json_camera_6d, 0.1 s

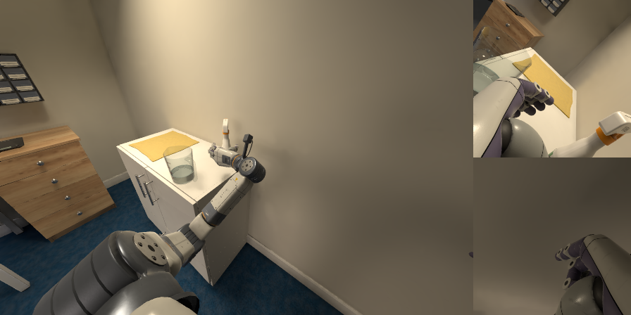R 549 247 355, -60 -2 80, 80 -5 60, 71, tips 15 -12 123, 15 104 124, 6 43 74, -10 40 66, -21 39 60. L -51 -50 697, 0 -39 92, 100 3 1, 86, tips 15 4 125, 21 -97 125, 4 -98 125, -12 -98 122, -28 -98 106. Base. Head 44 32. Camera 1278, 0 -85 -52
{"right": {"position": [0.549, 0.247, 0.355], "rotation": [-0.027, -0.998, -0.050, 0.801, -0.051, 0.596], "gripper": 0.071, "thumb": [0.015, -0.012, 0.123], "index": [0.015, 0.104, 0.124], "middle": [0.006, 0.043, 0.074], "ring": [-0.010, 0.040, 0.066], "little": [-0.021, 0.039, 0.060]}, "left": {"position": [-0.051, -0.050, 0.697], "rotation": [0.029, -0.921, -0.388, 1.000, 0.027, 0.009], "gripper": 0.086, "thumb": [0.015, 0.004, 0.125], "index": [0.021, -0.097, 0.125], "middle": [0.004, -0.098, 0.125], "ring": [-0.012, -0.098, 0.122], "little": [-0.028, -0.098, 0.106]}, "base": [0.000, 0.000, 0.000], "head": [0.770, 0.550]}

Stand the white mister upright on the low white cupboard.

{"right": {"position": [0.549, 0.247, 0.355], "rotation": [-0.027, -0.998, -0.049, 0.801, -0.051, 0.596], "gripper": 0.070, "thumb": [0.015, -0.012, 0.123], "index": [0.015, 0.106, 0.123], "middle": [0.006, 0.043, 0.074], "ring": [-0.010, 0.040, 0.066], "little": [-0.021, 0.039, 0.059]}, "left": {"position": [-0.051, -0.052, 0.692], "rotation": [0.029, -0.920, -0.392, 1.000, 0.027, 0.012], "gripper": 0.086, "thumb": [0.015, 0.004, 0.125], "index": [0.021, -0.097, 0.125], "middle": [0.004, -0.098, 0.125], "ring": [-0.012, -0.098, 0.122], "little": [-0.028, -0.099, 0.106]}, "base": [0.000, 0.000, 0.000], "head": [0.768, 0.550]}
